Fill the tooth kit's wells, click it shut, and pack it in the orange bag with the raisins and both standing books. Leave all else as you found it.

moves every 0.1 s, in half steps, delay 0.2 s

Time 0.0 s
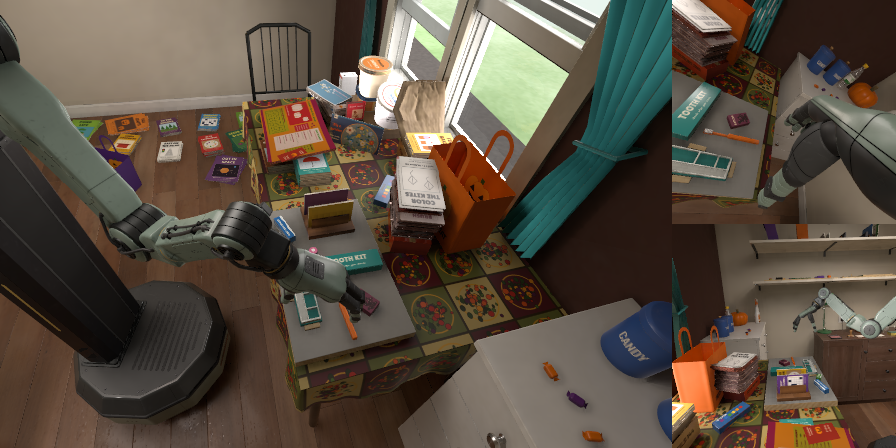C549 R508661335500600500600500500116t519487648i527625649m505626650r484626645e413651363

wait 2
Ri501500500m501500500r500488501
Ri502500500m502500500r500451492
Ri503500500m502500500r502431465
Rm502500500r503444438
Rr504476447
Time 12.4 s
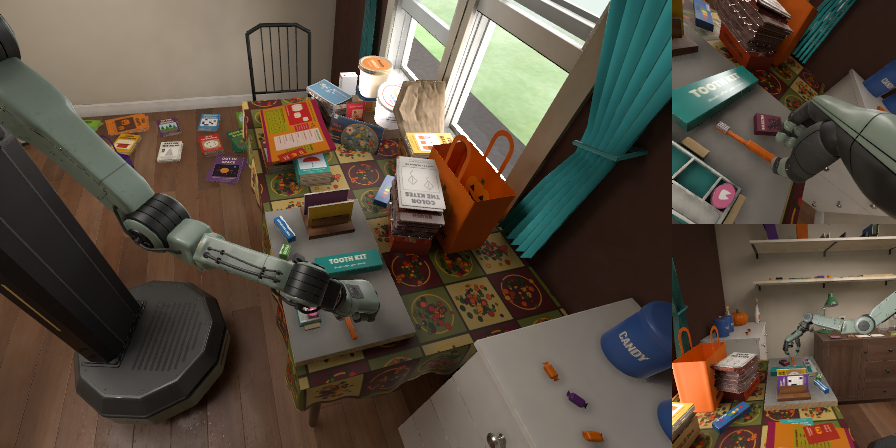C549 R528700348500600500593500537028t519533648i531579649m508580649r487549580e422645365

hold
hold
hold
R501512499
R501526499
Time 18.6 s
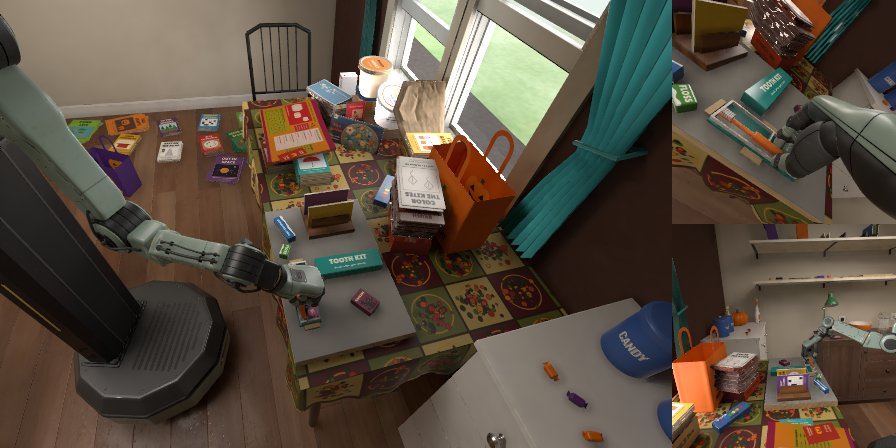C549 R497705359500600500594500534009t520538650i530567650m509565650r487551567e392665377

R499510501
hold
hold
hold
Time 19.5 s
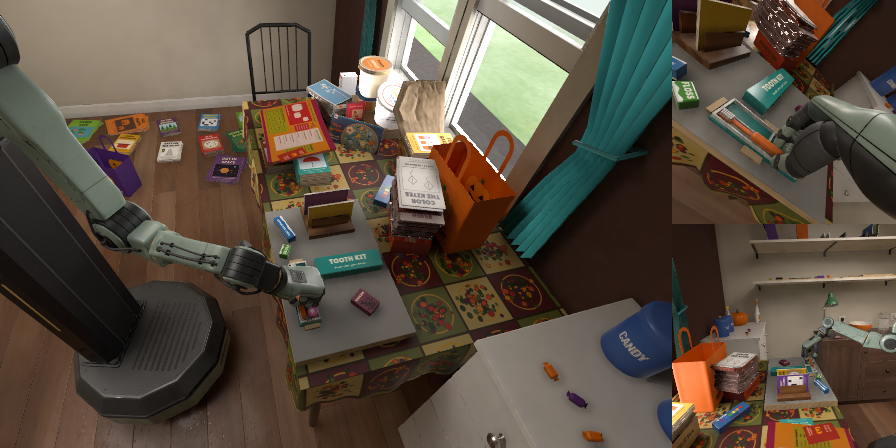C549 R497705359501600500593499536010t520537650i531567650m509564649r487551567e393664377

Rt500501500i500502500m500502501
Rt500500499i500502500m500503501
Rt500497499i500505500m501507501r500500501
Rt500496499i500508500m500514501r500498506
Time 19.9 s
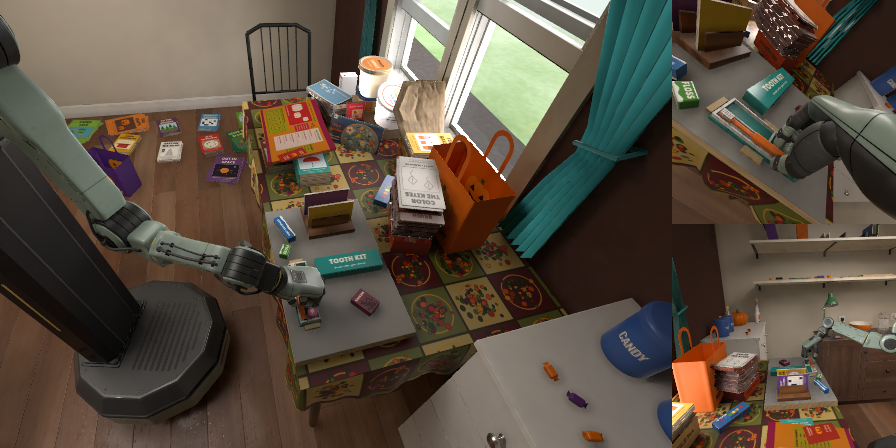C549 R497705359501600500593499536014t520534650i530568650m508565648r487551567e393665377

Rt499498499m500516502
Rt499502500m499508502r500499507
Rt500504500m500500501r500499507
Rt500504500m500497500
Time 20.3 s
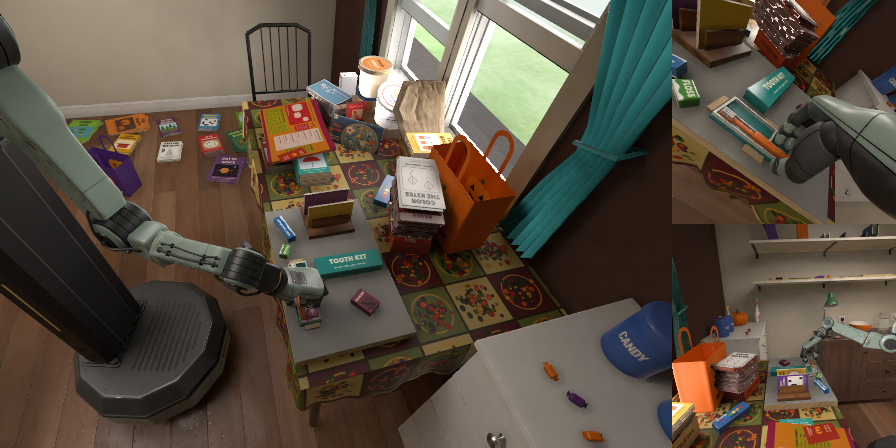C549 R497706359500600500593500536027t520532649i530576650m509579650r487549573e392665377

Rr500500503
Rt500503500
Rm500499500
hold
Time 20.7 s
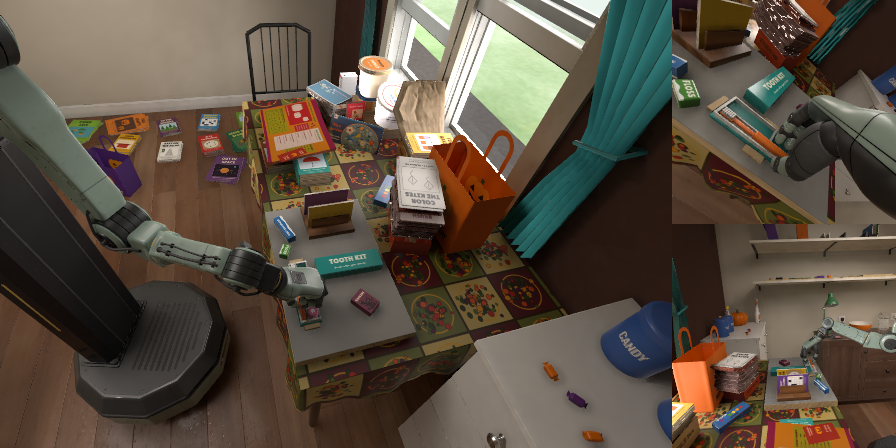C549 R497706359500600500593500536023t520535649i530576650m508577650r487548579e392665377

hold
R500478500
R501456501t500500499i500501500m500501500
R498450513t500495500i500504500m500505500
R491456529501496501500t500491500i500507500m500508500
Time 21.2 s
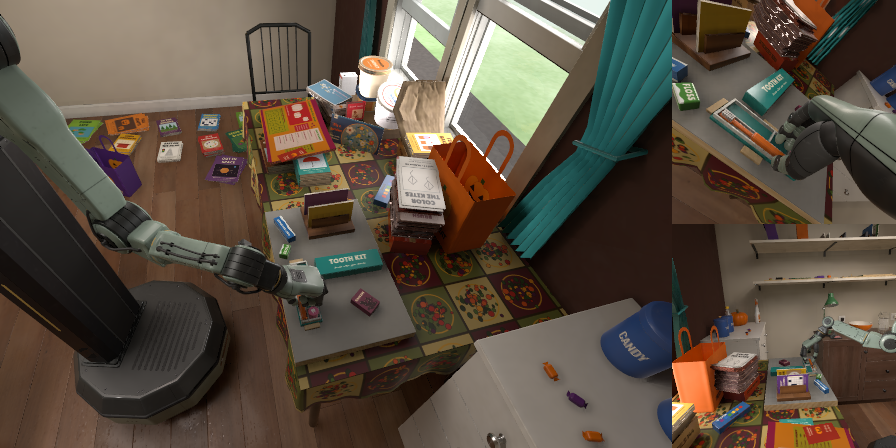C549 R497702359501600500593499536021t520537649i530577650m508576650r487549579e393664377

R482466558500492500500t500491500i500508500m500508500
R475474586500490500500
R468474606501488501500
R466472616501488501500
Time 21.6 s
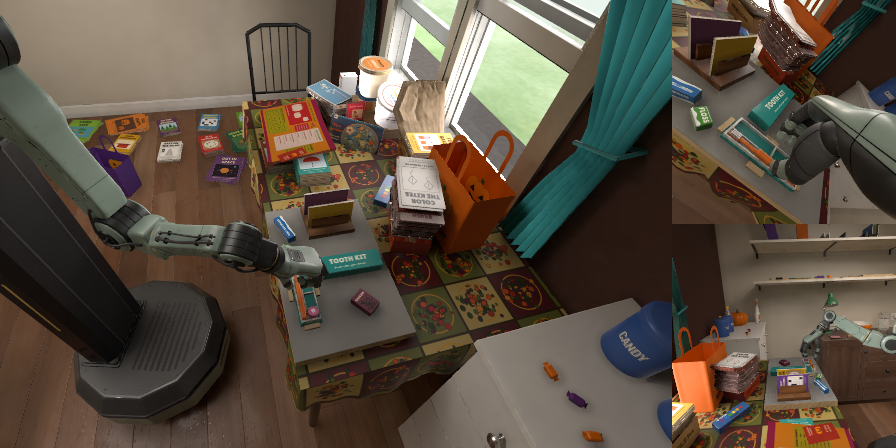C549 R494694369501600500592499540038t520528649i530584650m508585650r487549579e392665379

R466472618501486501500
R465472617501486501500
R465472617501486501500
R466478613501486501500
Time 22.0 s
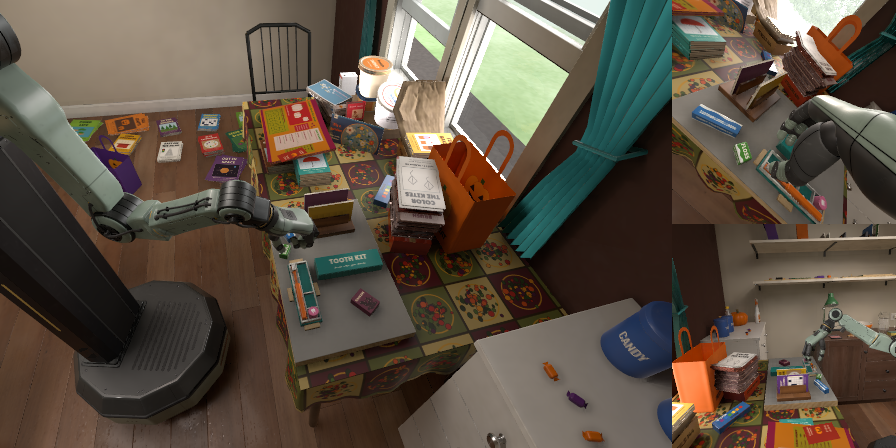C549 R487688394501600499588500548040t520527649i530586650m508586650r487549579e386668386

R473496596501490501500
R478518575503492500500
R487542549503494500500
R491558526
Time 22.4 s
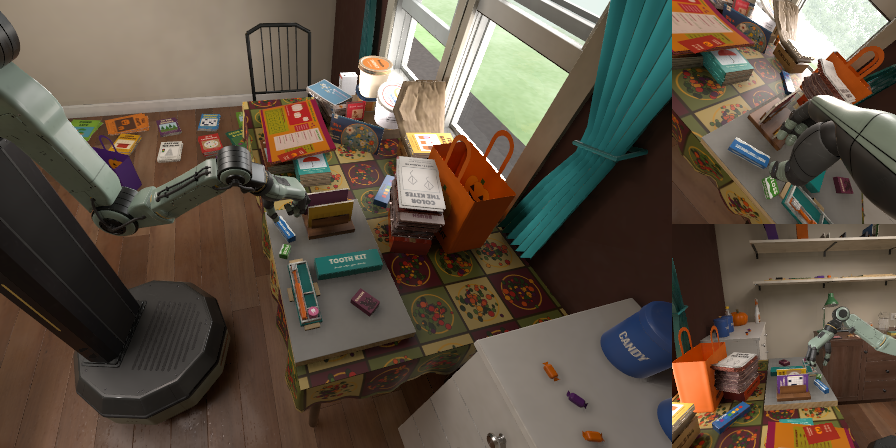C549 R479686418500600499583500556040t520527649i530586650m508586650r487549579e381669393

R495558510
R500546503
R500524500
R500508500500498500500
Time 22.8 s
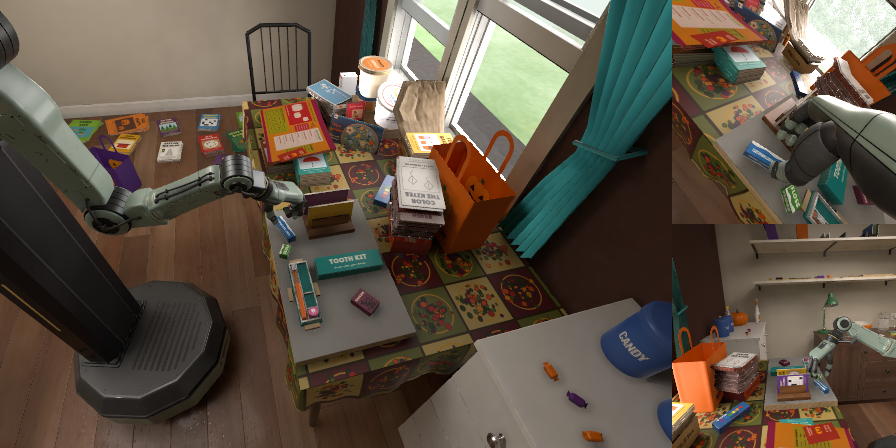C549 R478698422500600500582500557041t520527649i530586650m508586650r487549579e376670393

hold
hold
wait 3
R499516499
R499532499
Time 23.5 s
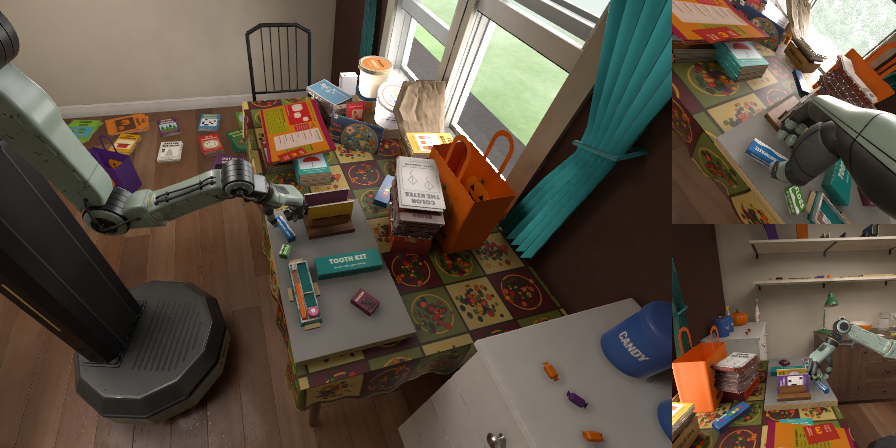C549 R478699422500600500582500558041t520527649i530586650m508586650r487549579e376670393

R497536500
R497532500
R499520499
R500506500
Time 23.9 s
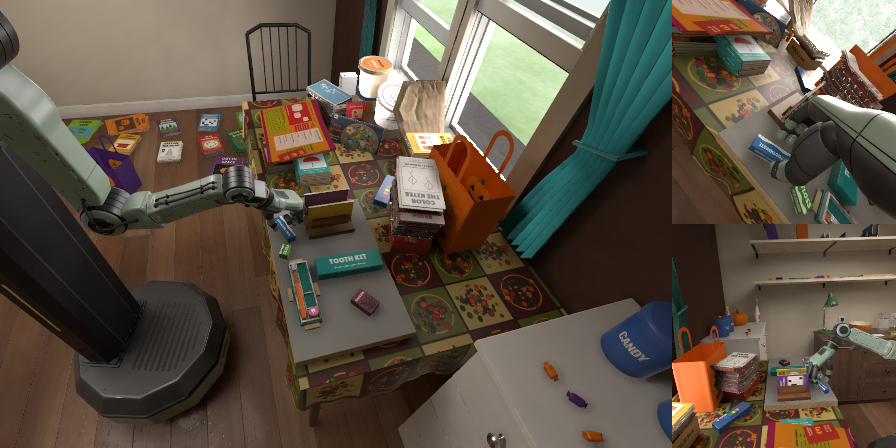C549 R478704422500600500582500558041t520527649i530586650m508586650r487549579e374670393

hold
Rt500502500i500498500m500498500
Rt500505500i500495500m500495500
Rt500505500i500495500m500495500
Rt500504500i500494500m500494500
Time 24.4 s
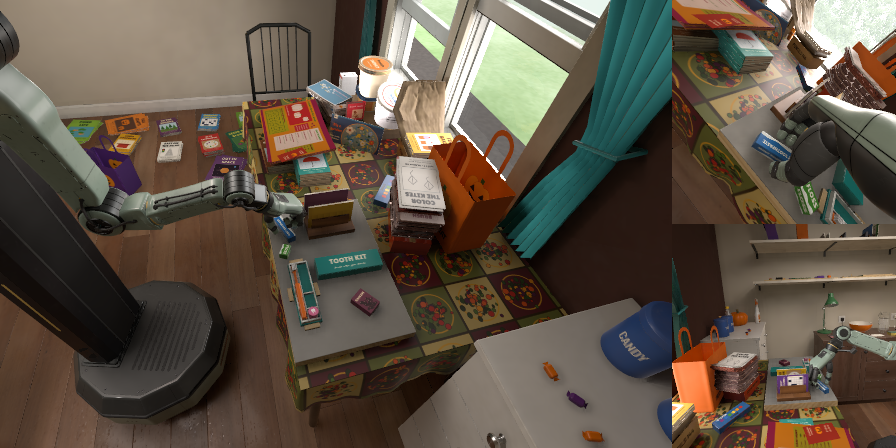C549 R478707422500600500582500558038t520528649i530585650m508585650r487549579e373671393

Rt500504500i500494500m500495500
Ri500494500m500494500
Rt500504500i500494500m500494500
Rt499500500i500499500m500499500
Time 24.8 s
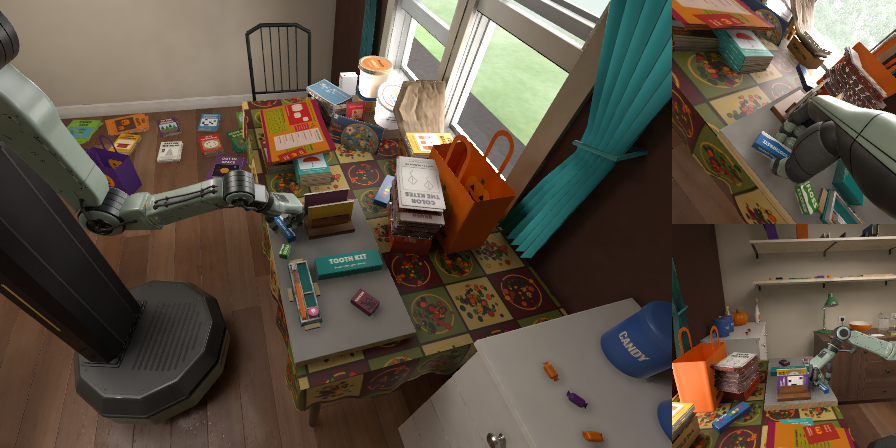C549 R478707422500600500582500558027t520533649i530578650m508578650r487549579e373671393

Rt500506499i500498499m500498499r500500499
Rt501511497i499496498m499496497r500500496
Rt501514496i499494498m499495497
Rt501512497r500500496
Rt501512497i499492498m500493498r500500497
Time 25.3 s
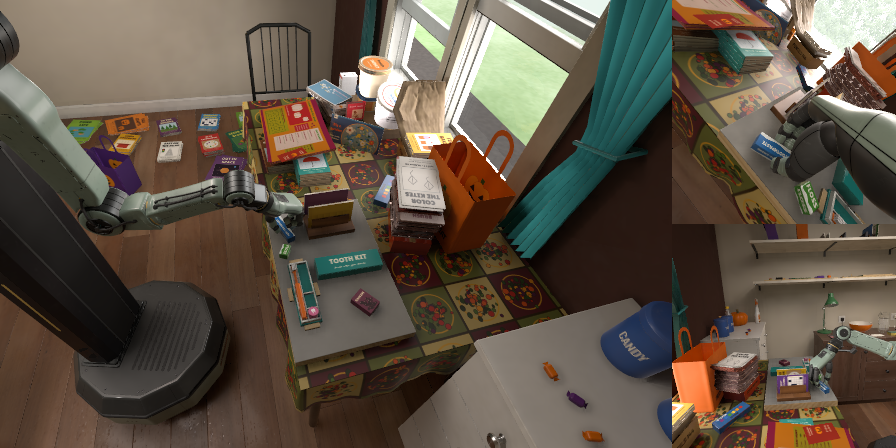C549 R478707422500600500582500558022t520535649i530575650m508575650r487549577e373671393

Rr500500497
Rr500501497
R500496500
R500478500i499493498r500501497
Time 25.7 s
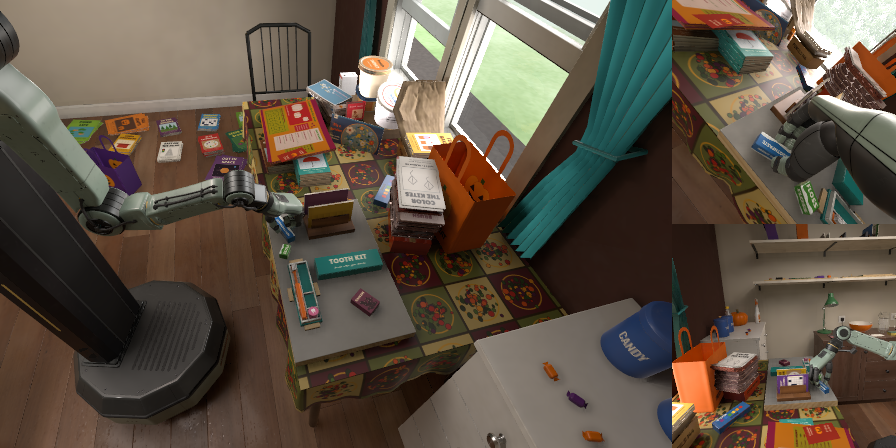C549 R478707422500600500582500558021t520535648i530575650m508575650r487549573e373671393

R501456499
R501436499r500501497
R502428493500502500500
R510438478500506500500
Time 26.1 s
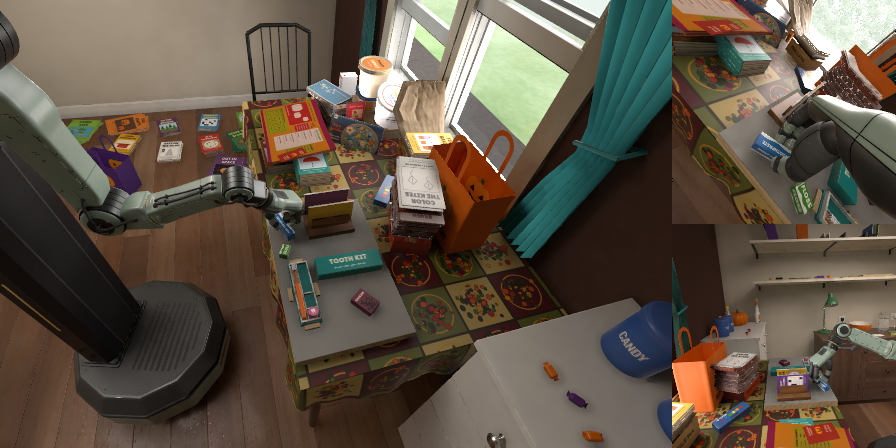C549 R478702421500600500582500558021t520535648i530575650m508575650r487550569e374670393

R518458460501508501500
R530484434501514501500
R539504412500520500500
R546518395500522500500
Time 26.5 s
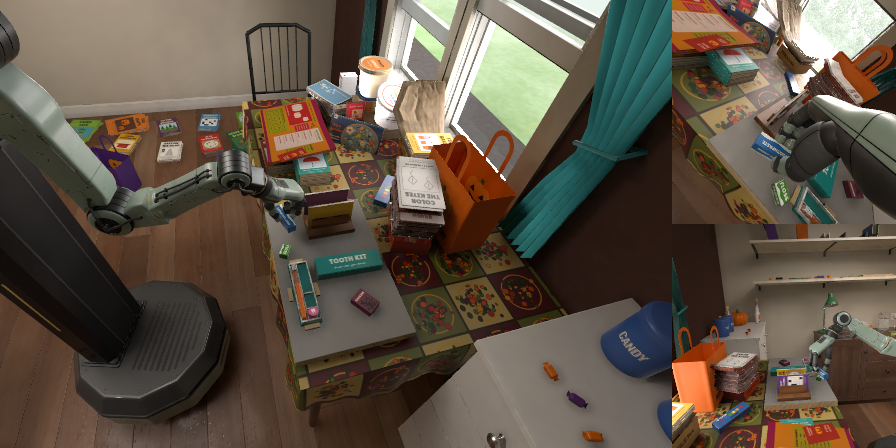C549 R480689417500600500584499555021t520535648i530575650m508575650r487551568e380669393

R549522390500524500500
R548522394497524500500
R543520403497522500500
R531524430499516499500
